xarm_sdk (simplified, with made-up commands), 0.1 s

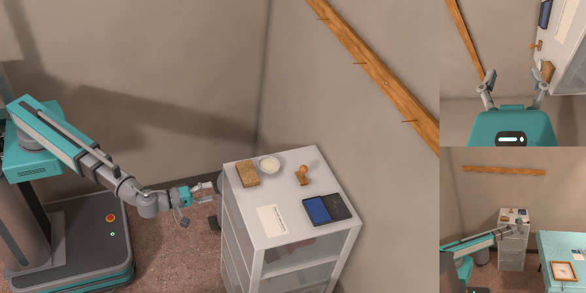R 595 -505 391, 100 -2 -1, -1 0 -100, 56. Camera 393 -1296 1455, 19 66 -73, 96 -27 1
arm.set_servo_cartesian([594.7, -504.6, 391.2, -90.4, -0.2, -91.0])
arm.set_gripper_position(678)

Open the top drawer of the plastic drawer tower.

arm.set_servo_cartesian([594.9, -504.7, 374.4, -89.8, -0.3, -91.0])
